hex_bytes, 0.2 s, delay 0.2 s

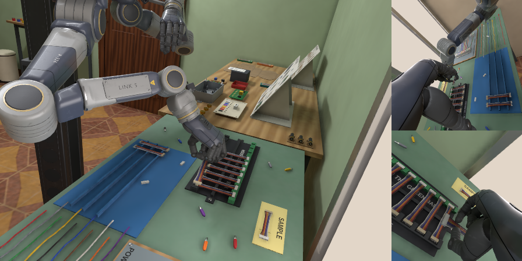R 78 397 629, 2 100 0, 96 -2 -27, 3, tips 17 34 106, 18 58 108, 6 45 63, -10 43 56, -22 42 51. L -81 172 933, 2 97 -26, -5 26 96, 96, tips 15 12 123, 21 -106 124, 4 -106 125, -13 -107 122, -28 -104 102. Base. Camera 490, 5 44 90, 99 -12 0

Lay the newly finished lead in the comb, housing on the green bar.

800800800800800800FFF80080080080080080080080080080080080080080080085C79E8137FB816845000800800800800800800800800800800800800800800800850818857
